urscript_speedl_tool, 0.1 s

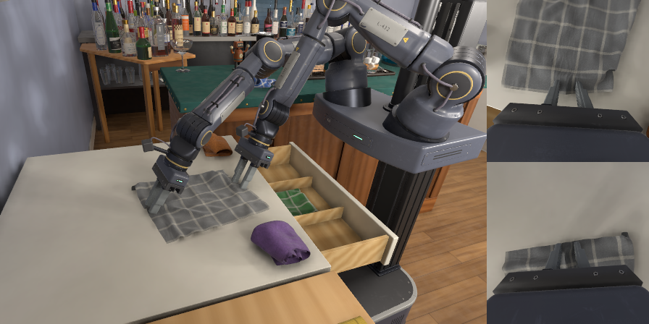R -212 504 651, -47 84 -28, -50 0 87, 25. L 12 504 777, -39 88 -28, -59 0 81, 30. Base. Camera 1301, 2 49 87, 100 -4 0

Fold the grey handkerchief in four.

speedl(in_tool([0.000, 0.000, 0.000, 0.00, 0.00, 0.00]), a=5) # right
rq_move(198) # right
speedl(in_tool([0.000, 0.000, 0.000, 0.00, 0.00, 0.00]), a=5) # left
rq_move(197) # left
set_base([0.000, 0.000, 0.00])
